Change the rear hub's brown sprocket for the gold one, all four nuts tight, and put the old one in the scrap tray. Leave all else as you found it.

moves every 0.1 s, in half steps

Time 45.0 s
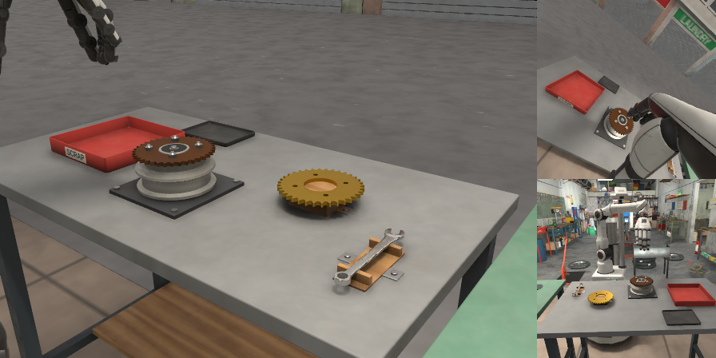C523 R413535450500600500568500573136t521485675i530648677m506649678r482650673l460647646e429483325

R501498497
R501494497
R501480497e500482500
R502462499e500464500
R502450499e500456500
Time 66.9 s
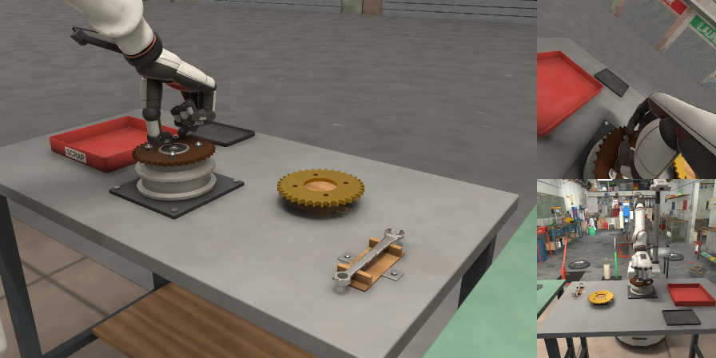C523 R453582489499600501560500580007t524546654i525587657m509561605r486557594l470555584e375470392

R499496498499528498500
R499498498499530498500
R499500498499530498500
R499498498499534498500
R499498498499538498500
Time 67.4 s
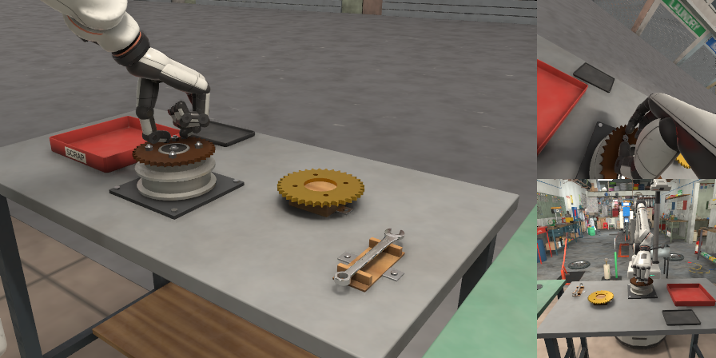C523 R452582489500600501578500562007t524546654i525587657m509561605r486557594l470555584e373470391

R497498499499544498500
R497500499497552499500
R499498498497566499500
R500498500498584501500
R498500501498592501500
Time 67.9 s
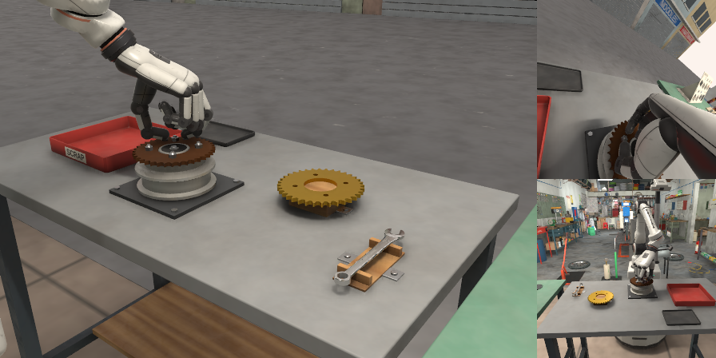C523 R452581489500600502599500515007t524546654i525587657m509561605r486557594l470555584e376471399

R496500499497596499500
R496500499496598499500
R496500499496602501500
R494502502497606503500
R494502502497606503500
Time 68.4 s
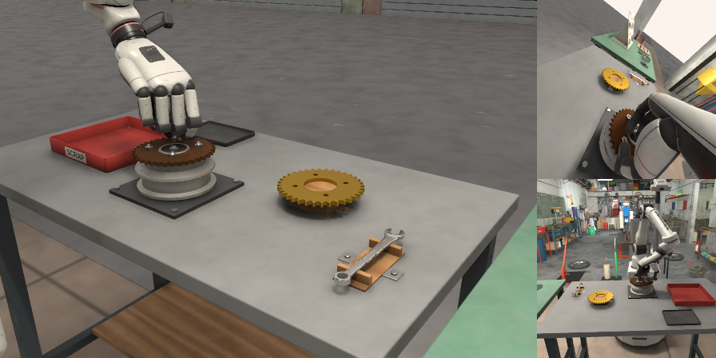C523 R451581489501600502562501422007t524546654i525587657m509561605r486557594l470555584e386480423

R496504501497606503500
R498504501499608503500
R499502503499608504500
R499500503501606504500
R499500503501604504500
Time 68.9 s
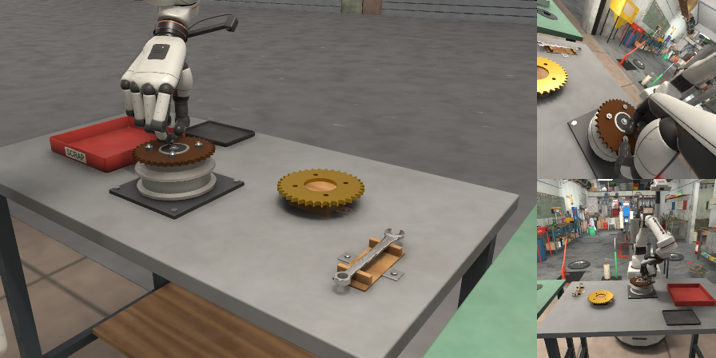C523 R451582490502600500466501406007t524546654i525587657m509561605r486557594l470555584e402495438

R500500500501602504500
R500500500503590503500
R500498500503570503500
R500496500503546503500
R500496500504524501500
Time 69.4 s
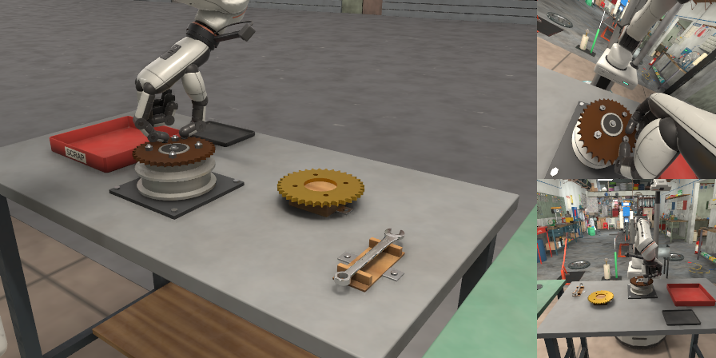C523 R451582491501600499412500453007t524546654i525587657m509561605r486557594l470555584e411498435

R497496499504506501500
hold
hold
hold
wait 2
R501500497t500505500i500495500
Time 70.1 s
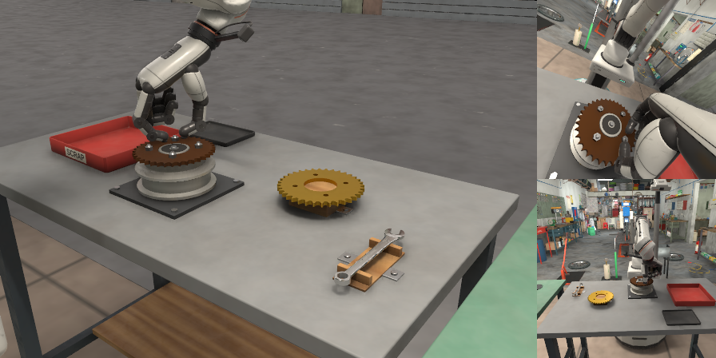C523 R451582491500600500410500456007t524546654i525587657m509561605r486557594l470555584e411497434

R501502497
R499502498500498500500i500495500
Rt500503500i501495500
R499500498500498500500i501495500
R499500498500496500500t500497500i501495500
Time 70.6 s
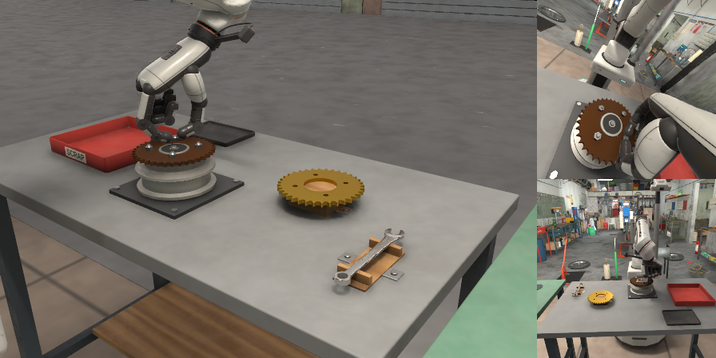C523 R451582491500600500411500455000t525551655i526581657m509561605r486557594l470555584e411498434

R499500498500484500500t500500499i500499499
R499500498500466500500t500503499i500498498m500500498r500500497l500500498
R501500496500438500500i500498498m500500496r500500496l500500496
R499500496500414500500i500496498m500500495r500500496
R499500496499400498500m500500495r500500496l501501496
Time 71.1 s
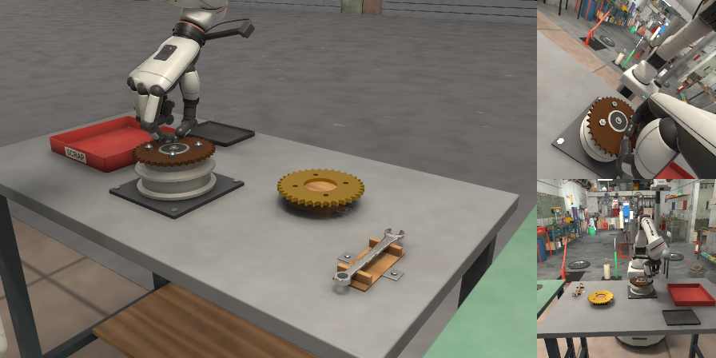C523 R451582491500600501440501420000t524551654i526580656m509562601r486557590l470556581e407498437

R498500494499394498500m500500496r500501496
R500498494497390499500m500501496l500501497
R501500496497390497500r500501497l500501498
R501500496499392496500
R502498495499394498500
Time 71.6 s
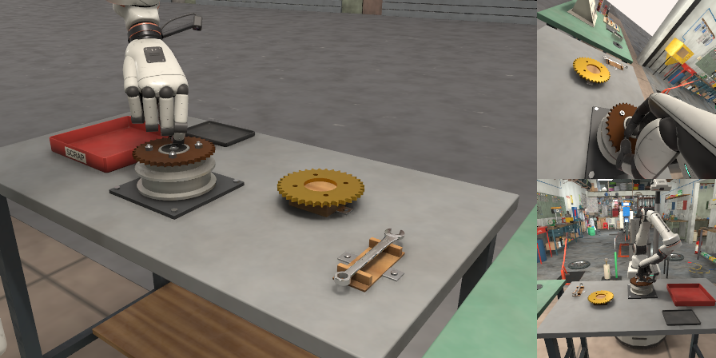C523 R451582490500600501546501411000t524551654i526580656m509563596r486558585l469557577e391485430

R502498495499394498500
R503498497499394498500
R503498497501396497500
R501500497501398497500
R501500497502402499500
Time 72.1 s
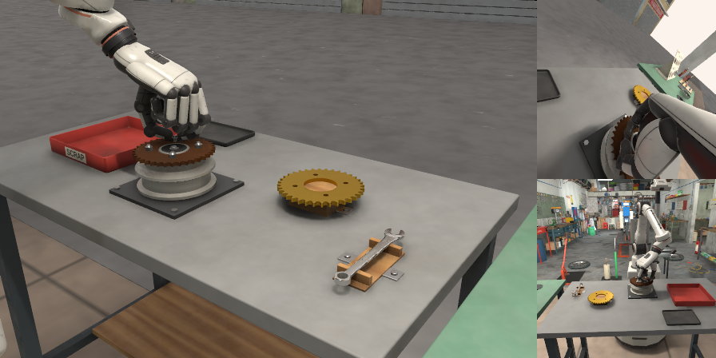C523 R452582489500600500599500490000t524551654i526579656m510563596r486558585l469557577e379473406

R501500497502408499500
R501498497504418499500
R499500498504432499500
R499500498504444499500
R501500497504454501500
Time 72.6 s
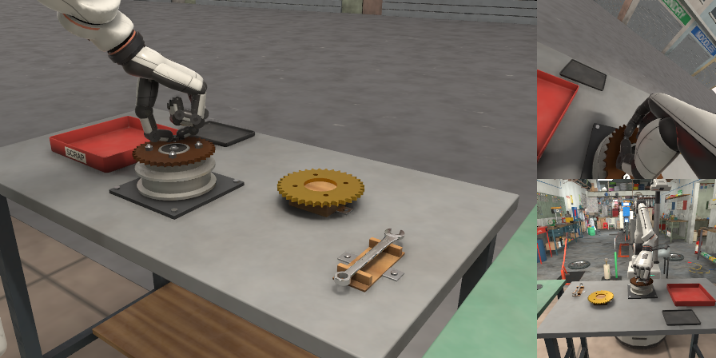C523 R452582490500600500587500550000t524551654i526580656m510563596r486558585l469557577e374470393

R501500497503462501500
R499500498502468499500
R499500498502470499500
R499500498502472499500
R499500498503474501500t501503498i501497499r499501499
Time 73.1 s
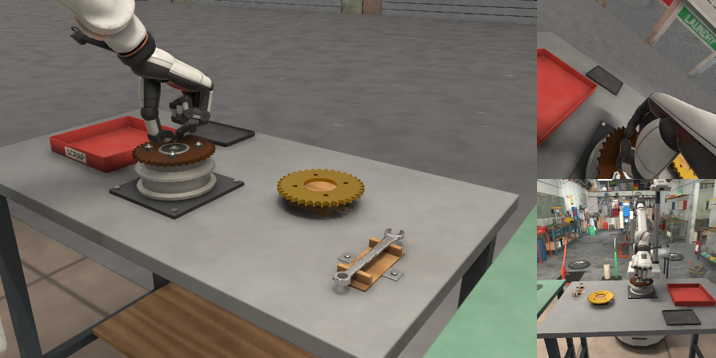C523 R453582490501600500565499576000t524551654i526580656m510563596r486558585l469557577e374470392

R501500497501474502500
R499502498501472502500
R499500498503472501500i500497499
R499500498503468501500
R500500500500464500500
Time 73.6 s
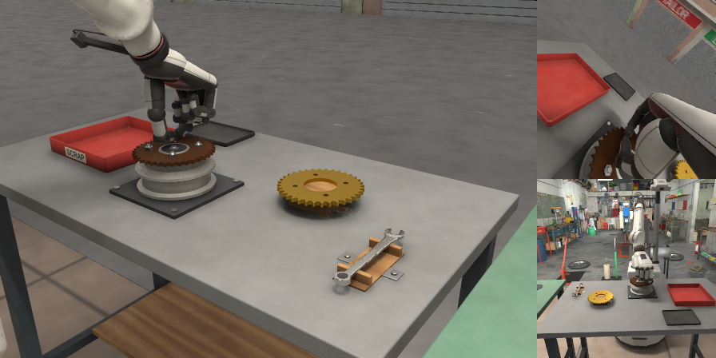C523 R453582490501600501544499590000t525551653i526580656m509563596r486558585l469557577e377471393

R500500500500458500500i500496498m500500498r500501499l501500499
R500500500501452502500
R500500500501444502500t501505499i501495498m500501497r500501497l500501498
R500500500501436502500i501494498m500501497r500501497l500501498
R500500500501426502500m500501497r500501497l500501497
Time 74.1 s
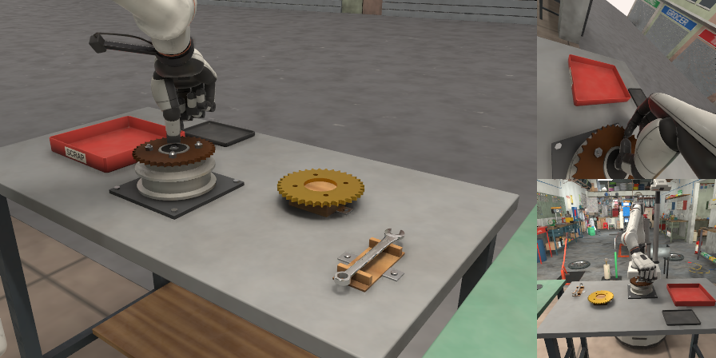C523 R453582490502600500489500599000t525551654i526580656m510564592r486560582l469558574e386473399

R498502501501418504500t500505498m500500497r500502497
R498502501499412504500
R498502501499408503500
R498502501499422503500
R499502498497442503500
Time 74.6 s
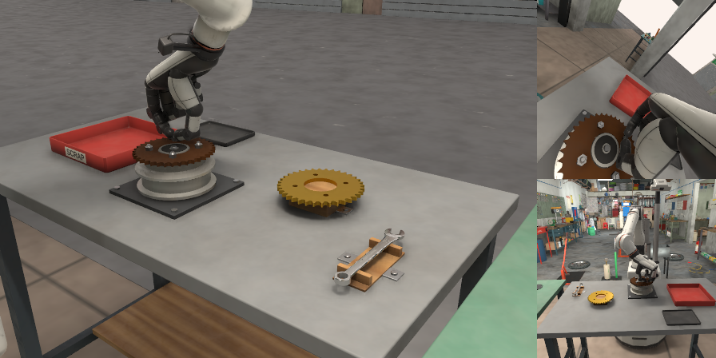C523 R452582491502600502423500563000t525551654i526579657m510563590r486561580l469559573e403481412

R499502498497468503500
R499502498499488503500
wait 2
Rt501503499i501497499
R499498498t500501500i500499500
R499498498498502501500t500499500i500501500
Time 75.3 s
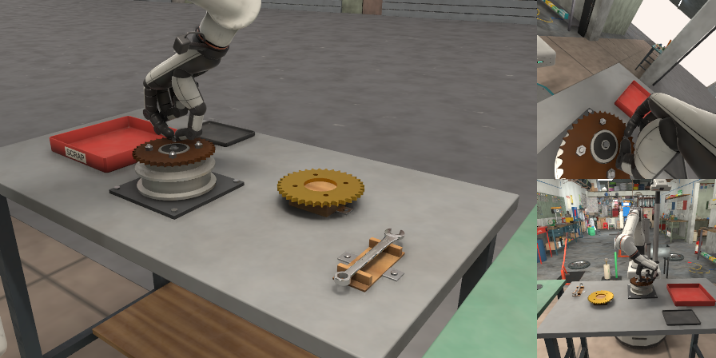C523 R452582491500600501417500556000t525551654i526579657m510563590r486561580l469559572e406484415

Rt500498500i500502500
R501500497500502500500t500497500i500503500
R501500497500504500500t500497500i499503500
R499498496500520500500t500496500i499506500m500499505r500498503l500499502
R499498498500542500500m500499508r500496505l500499505
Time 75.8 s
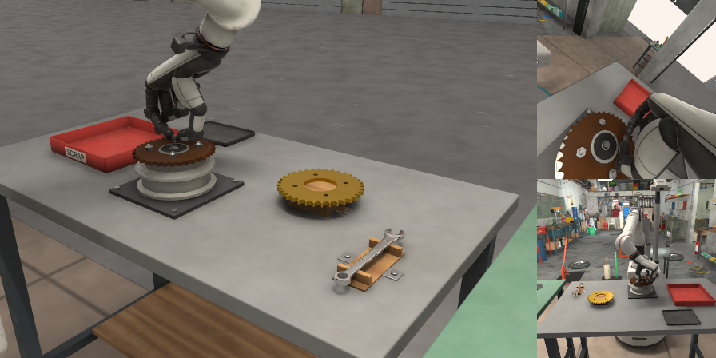C523 R452582491500600500419500559004t524548654i525583657m510563590r486561580l469559573e405483414

R501496496502570499500m499499508r500497509l500498504
R501496496502590499500m499500509r500499506l501498508
R500496494501596497500m499500508r500500504
R501496496501590497500m500500503r500500503l501499506
R501496496503582497500m500500503r500500503
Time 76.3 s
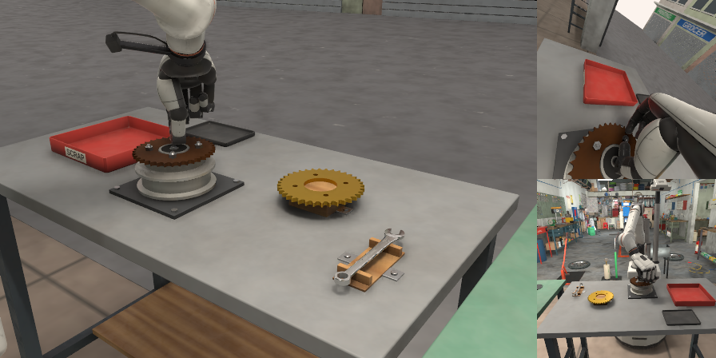C523 R453582490498600499487501599008t524545654i525588657m509562603r486557589l469556583e389474401

R499496496502574495500r500500503l501500502
R498496494501562496500r500500503
R497496497501552496500
R499496498501544496500
R497496499501538497500
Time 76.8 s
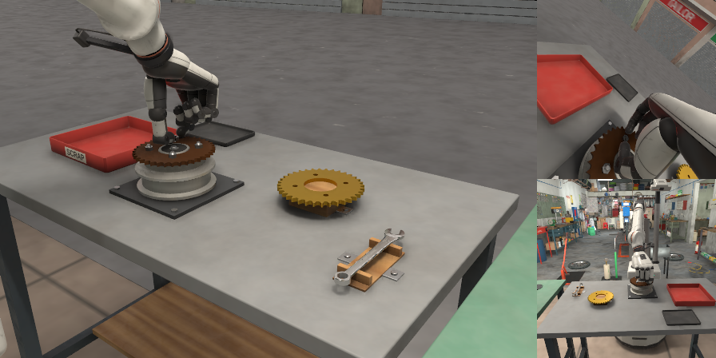C523 R453582490499600500540500592008t524545654i525588657m509562605r486557593l470556585e377471394

R497498499501534497500m500500501
R499498498499530498500
R499498498499528498500
R497498499499528498500
R497498499499530498500
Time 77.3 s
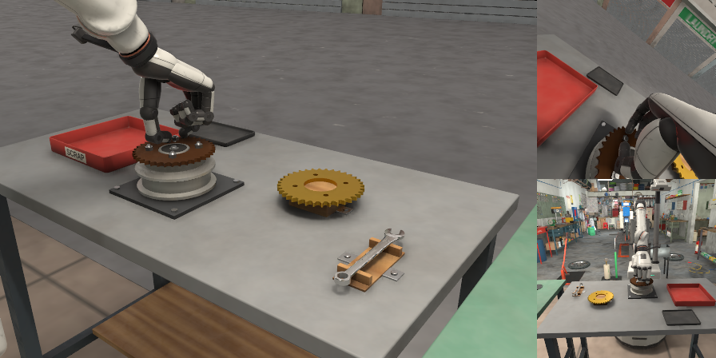C523 R453581490499600501568499573008t524545654i525588657m509561605r486557593l470556585e374470391

R499498498499530498500
R499498498497532499500
R499500498497538499500
R499500498499546498500
R499498498499552498500
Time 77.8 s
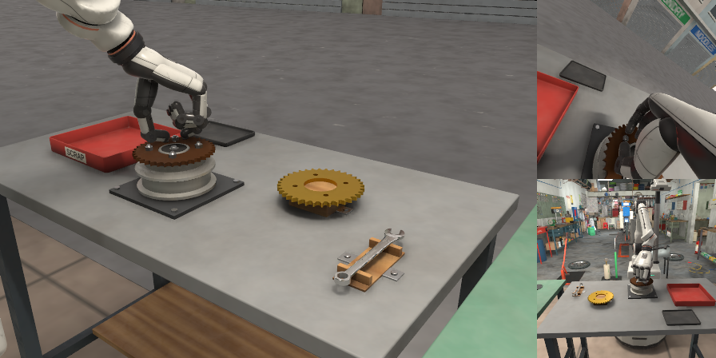C523 R452582489500600501589500545008t524545654i525588657m509561605r486557593l470556585e373470393

R497498499497566499500
R497498499498582501500
R497500499498592501500
R497500499497596499500
R496500501496598499500
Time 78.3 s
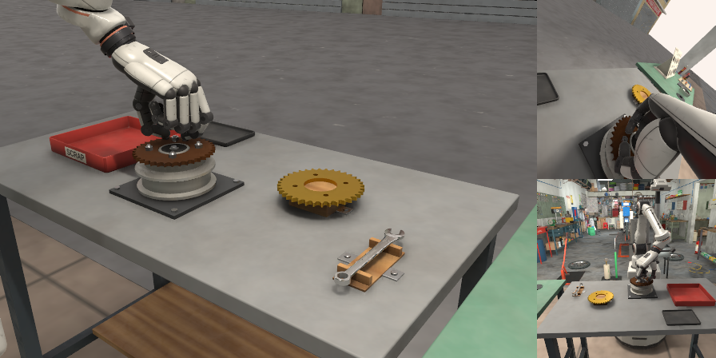C523 R452581489500600503598501479008t524545654i525588657m509561605r486557593l470556585e379473407

R496500501496602501500
R496502501497604503500
R496504501497604503500
R496504501497606503500
R496502501499608504500
